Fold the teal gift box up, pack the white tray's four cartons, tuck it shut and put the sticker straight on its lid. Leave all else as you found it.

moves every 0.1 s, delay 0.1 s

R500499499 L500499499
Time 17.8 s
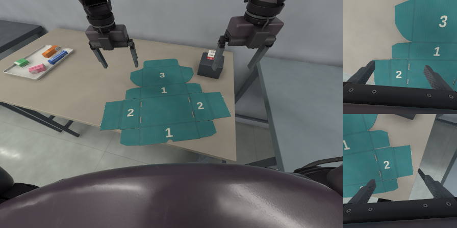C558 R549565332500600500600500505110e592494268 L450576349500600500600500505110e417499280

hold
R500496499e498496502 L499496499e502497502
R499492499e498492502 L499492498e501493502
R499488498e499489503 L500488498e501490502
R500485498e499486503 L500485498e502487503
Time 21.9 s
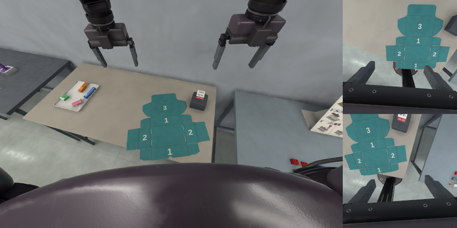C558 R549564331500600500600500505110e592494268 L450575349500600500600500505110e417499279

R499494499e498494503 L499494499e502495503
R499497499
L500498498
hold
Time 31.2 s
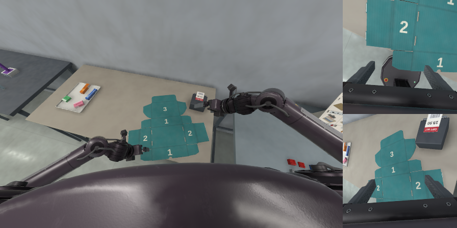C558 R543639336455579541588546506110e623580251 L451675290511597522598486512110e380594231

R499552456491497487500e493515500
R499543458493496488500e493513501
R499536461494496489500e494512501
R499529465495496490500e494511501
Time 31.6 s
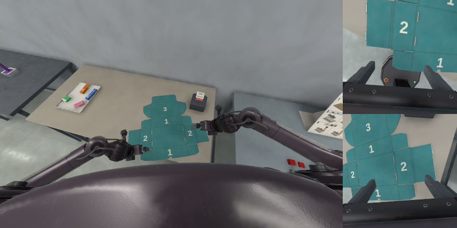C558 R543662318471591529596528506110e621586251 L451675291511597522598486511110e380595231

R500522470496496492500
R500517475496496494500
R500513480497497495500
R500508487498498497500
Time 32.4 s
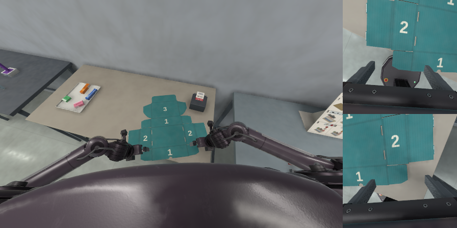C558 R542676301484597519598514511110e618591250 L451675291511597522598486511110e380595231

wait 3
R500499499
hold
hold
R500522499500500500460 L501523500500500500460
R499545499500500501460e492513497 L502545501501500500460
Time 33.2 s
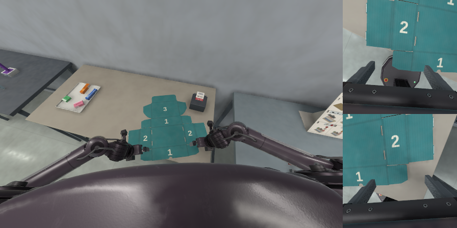C558 R542676302484597519598514511110e618592250 L451676291511597522598486511110e380595231

R499551498500500501460 L502550500501500500460
R500544499 L500544499500500500460
R501530498 L500531499500500500460
R500516499500500500460 L500516499501500500463
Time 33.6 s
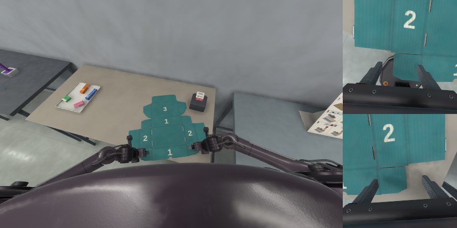C558 R542697301483597519598515511090e614598249 L451697291511597522598486512070e385601229

R500508499500500499460 L500508499
R500505499500500500471 L500505498
R499504499 L500503499
hold
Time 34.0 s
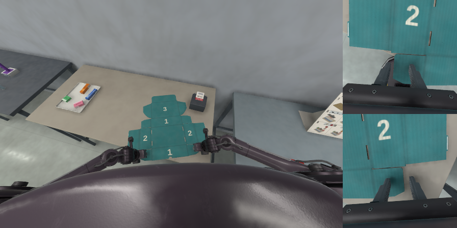C558 R543700302485597519598513511040e612600249 L451700291511597523598486511040e386602230

hold
R492501498 L503499500
R489500498 L506498501
R489500498 L507498500
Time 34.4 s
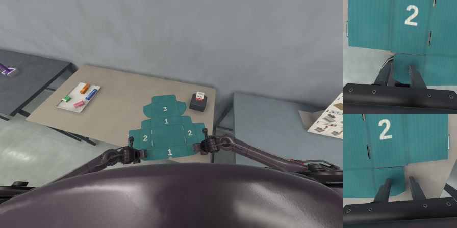C558 R542699302485597519599513511040e612600249 L452700291511597523598486511040e386603229

R491500499 L504498500
R484500501 L495499502
R478500502 L488499504
R480500501501500500500 L494499503500500501500
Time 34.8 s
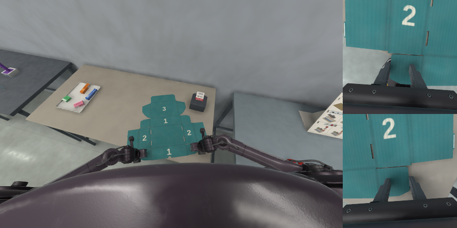C558 R537699302485597519599513511041e610603250 L451700292510597523599487512041e387603230

R485500499501500498500 L504500501499500502500
hold
L509499500
R490496497 L509496499501501498500
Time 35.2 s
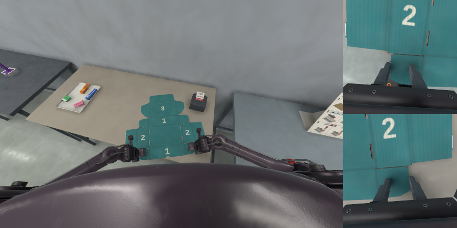C558 R535700303490598520599508511042e607606251 L449700293506597522599491512042e387603230

R490493497500499503500 L509492499
R489487498500499502500 L510487500500500499500
R487482498500499501500 L513482500500500500500
R482477497500500500500 L519478501500501501500
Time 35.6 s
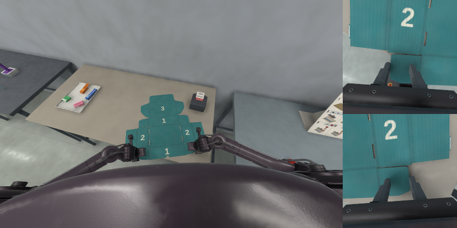C558 R535696302492598520599506512042e607606251 L449696293503598521599494512042e387603230

R481478496500500500500 L520479500500501500500e508508504
R499499498499500508500 L501500498501500491500
R525522502498500515500 L475523496502500485500
R525522503499500515500 L476523497502500485500
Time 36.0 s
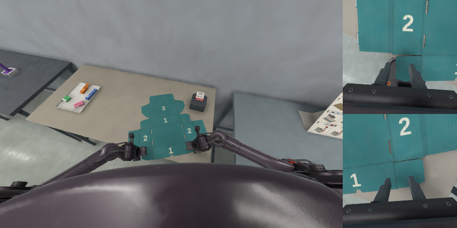C558 R534694302487597519599511511040e606606250 L450694293508597522599490512040e387603230

R507512500500500512500 L493512499502500488500
R494504498500500509500 L505504500502500491500
R490500498499500507500 L510500500501500493500
R490499498499500507500e501499502 L509498500501500493500
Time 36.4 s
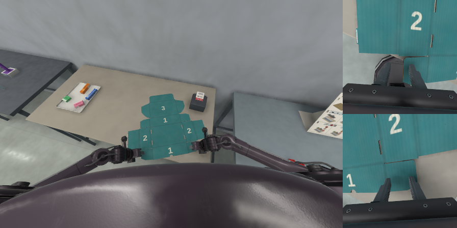C558 R536698303471594518596527511040e612601248 L448699293524594524596473511040e382597228

R493498498499500508500 L506496501501500493500
R495492498499500509500 L504490500501500492500
R494484498499500508500 L505483499501500492500
R489480498499500505500 L511480500
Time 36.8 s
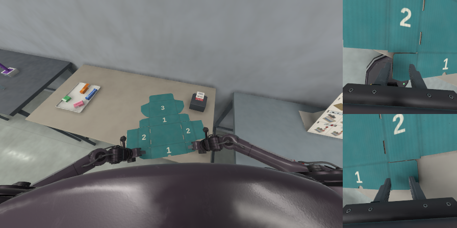C558 R533695302461590516592538511040e613599247 L451695293534590525592462511040e381596227

R485481497 L516481501
R489487498 L512488501
R496495499 L504496500
hold
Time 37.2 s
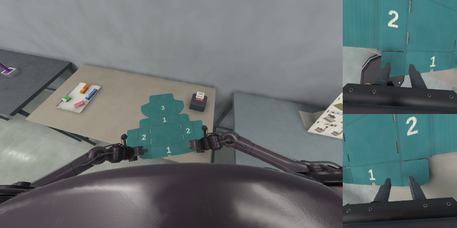C558 R528689302458589516591541510040e614598248 L455689293536590526591460511040e380594227

hold
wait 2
L500499498500500499500
hold
R500500499 L500500498
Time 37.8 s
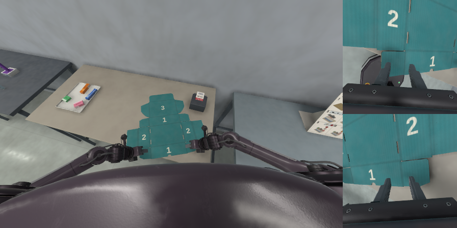C558 R528689302458589516591541510040e614598248 L455689293537589525591459511040e380594227

hold
hold
hold
R489491497 L512490501
R476483496 L525483503
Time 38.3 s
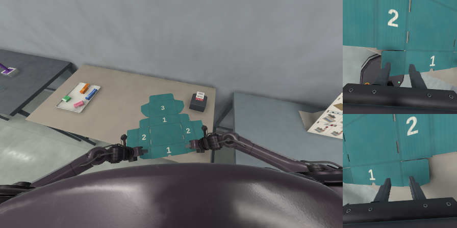C558 R528689302458589516591541510040e614598248 L455689293537589525591459511040e380594227

R468484495500500503500 L532485503501500498500
R466492495500500507500 L535491503501500494500
R467502495499500511500 L533502503501500489500
R470512495498500513500 L530512502502501487500
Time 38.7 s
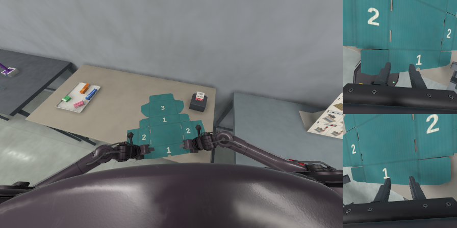C558 R516684300454587516589545510040e610603248 L468684295541587526589455511040e384600228

R478519496499500510500 L522520501501500490500
R487523498500500505500 L513523500501500495500
R494520498 L507520500501500498500e509509503
R498513499 L502513499
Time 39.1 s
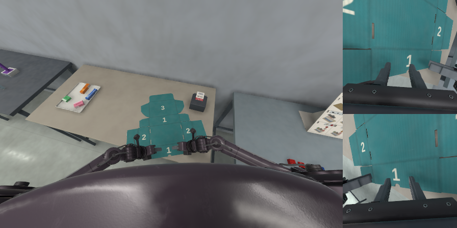C558 R506691299442580514581557509040e604609247 L478691296553580527582443509040e391607227

R500506499 L500506499500500500500
R501499499 L500499499
R504486499500500497500 L497485499500500503500
R508474500501500494500 L492473498499500506500
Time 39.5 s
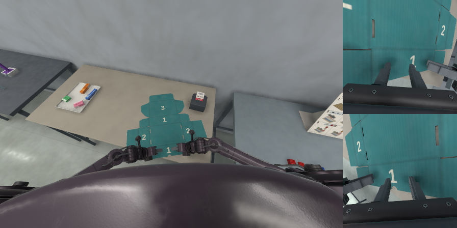C558 R505695299442580514581557509040e602610247 L479695296553580527581443509040e392608228

R517470501502500491500 L483470497499500510500
R528473504501500488500e517482509 L472474497499500512500
R541480512501500491500e521476510 L457480502499500509500
R551488522501500495500 L445488509499500505500
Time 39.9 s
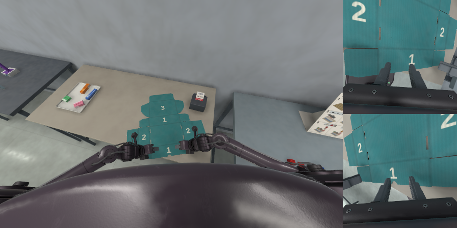C558 R513683300453587515588546510040e608605249 L471683295542587526588454510040e385601229

R553500532500500493500 L442499518499500507500
R549509538501500489500 L444509525499500511500
R546514541501500488500 L445514530498500512500
R545515541501500488500 L447515530498500512500
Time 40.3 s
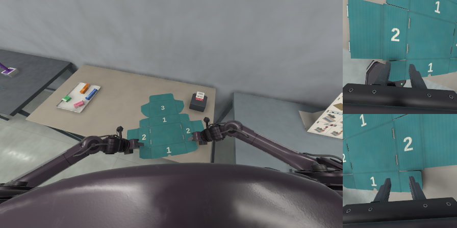C558 R535682313464592517593535511040e614597253 L447682303531592525593465511040e378591232

R540514537502500488500 L453513525499500512500
R534511530502500490500 L460511520499500510500
R525507520501500493500 L470508514499500507500
R516504513501500495500 L482505509500500505500
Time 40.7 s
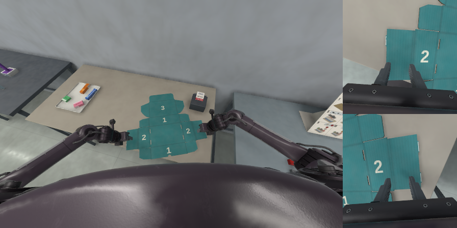C558 R552688329479596518598519511040e611598259 L426688314515596523598482511040e379593237

R508502505 L491502503
hold
hold
hold
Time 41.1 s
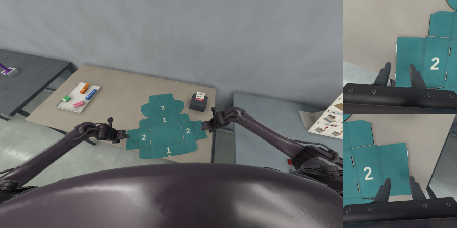C558 R557690332483597519598514512040e611598261 L421690317511597523598486511040e380594238

hold
hold
R499500500 L501499500
hold
hold
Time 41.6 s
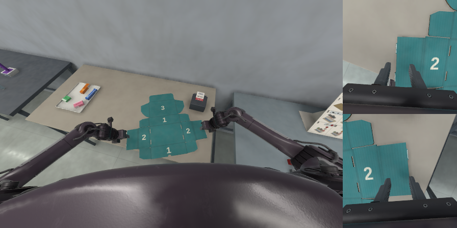C558 R556690333483597519598514512040e610598261 L421690317511597523598486511040e380594239

hold
R490500479500499500500 L520501481500499500500
R479502459500498501500 L539502463500498499500
R475503451500498501500 L547502454500498499500e501502486
R476504452500498501500 L545503456500498499500e503504488
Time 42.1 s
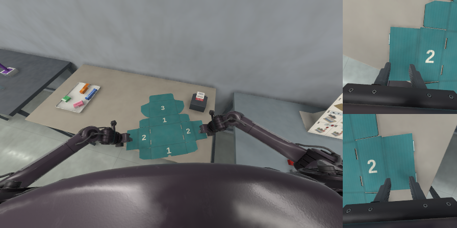C558 R552690324483597519598515513040e612598257 L429690309512597523598485513040e380594234

R478510460500499502500 L541511463500499498500
R481517471500500503500 L534517472501499497500
R486517484499500505500 L522518485501500495500
R492513494499500508500 L511514495501500493500
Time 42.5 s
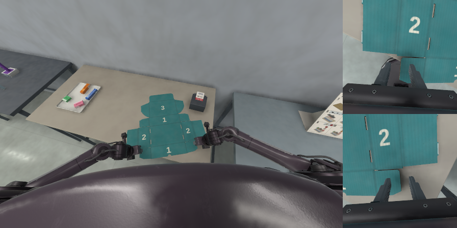C558 R542695308480596518597518514040e613599252 L447695294514596523597483515040e382597231

R492506499499500508500 L508507501501500492500
R491501498499499507500 L509501501501500492500
R490497497499499508500 L510497500502500492500
R493497497499500508500 L508497500502500492500
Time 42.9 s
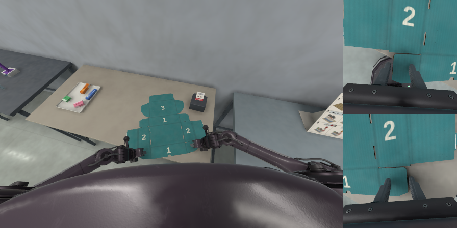C558 R538699306469594516595528515040e612600250 L451699293524594525595472514040e383599229

R493498497499500506500 L507497500501500494500
hold
hold
hold
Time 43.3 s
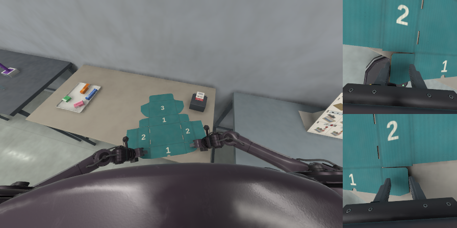C558 R536698306463591515592535514040e612600249 L453698293531592526593465514041e383598228

hold
R495497498499501507500e503497502 L500498500501501493500
R492494497498501513500 L500495500502501488500
R491490497499500508500 L503490500
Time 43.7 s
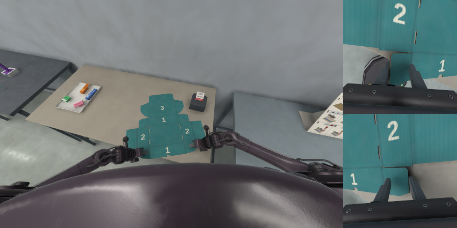C558 R535697305459590515591539513040e613599249 L454697294535590526591461513040e382597228

R491486497500500500500 L507485501500500500500
R490482497501500496500 L510482501500500504500
R489480498501500495500 L512479501500500504500
R482479497 L518479502
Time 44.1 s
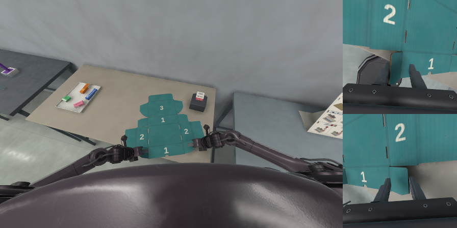C558 R531692304455588515589543513040e614598249 L456692294538588527589457513040e381595228

R475481496 L525481503
R470486495500500503500 L531486503500500498500
R466492494499500506500 L534492504501500494500
R467502493498500511500 L534502504502500489500e513515503
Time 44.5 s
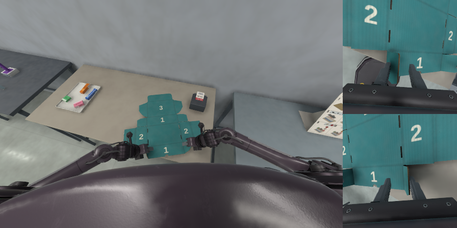C558 R521684303456589515590542513040e612600251 L466684295538589527590458513041e383599229

R470512494498500514500 L530512503502500487500
R478520496499500510500 L521520502502500490500
R487523497500500505500 L513523501501500495500
R494519498500500502500 L506520500
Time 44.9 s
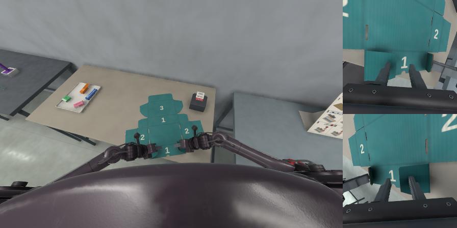C558 R508688301443581513582556512040e606607250 L479688297551581529582444512040e389606230

R499514499 L502514499
R501507500 L500507499500500500500
R501500500500500499500 L499501499
R504487500500500497500 L496489498499500503500
